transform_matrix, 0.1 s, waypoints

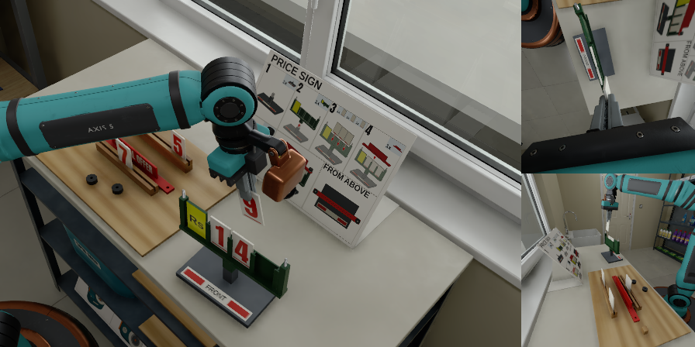R 486 -419 1171, 10 -15 -98, 99 5 9, 3. Camera -50 -855 1954, 54 42 -73, 66 -75 6
matrix: -0.032 0.995 0.096 0.486 0.988 0.046 -0.149 -0.419 -0.152 0.090 -0.984 1.171; gripper: 0.003

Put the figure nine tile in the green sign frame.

matrix: -0.052 0.999 0.013 0.479 0.993 0.053 -0.107 -0.475 -0.108 0.008 -0.994 1.137; gripper: 0.000
